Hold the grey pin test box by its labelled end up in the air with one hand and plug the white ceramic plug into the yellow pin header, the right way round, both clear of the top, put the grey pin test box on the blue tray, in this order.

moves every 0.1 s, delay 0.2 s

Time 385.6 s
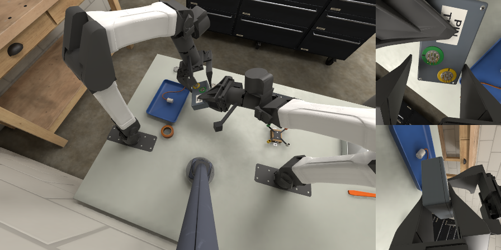C565 R510621331422540547463409517028 L512620342541591489409542504075

L463472511501495502500
L462480510496485503500
L474488507489468504500
L489493504483455504500
L495497500478447505500
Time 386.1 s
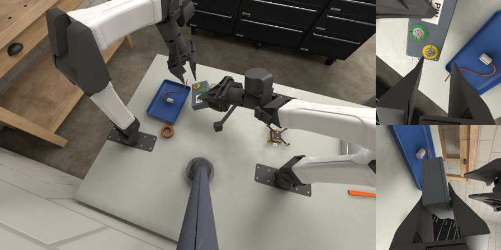C565 R510621331422540547463409517028 L500612345538592491408538492042

L497499498476444505500
L498500498476443505500
L493508499480452504500
L483522501486468503500
L474535504493482503500
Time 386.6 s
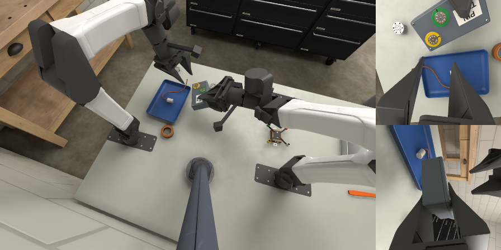C565 R510621331422540547463409517028 L499611346538592492442517421042

L469542505496489502500
L467544506498492502500
L466544506498493502500
L469540505499494501500
L474534504499495501500
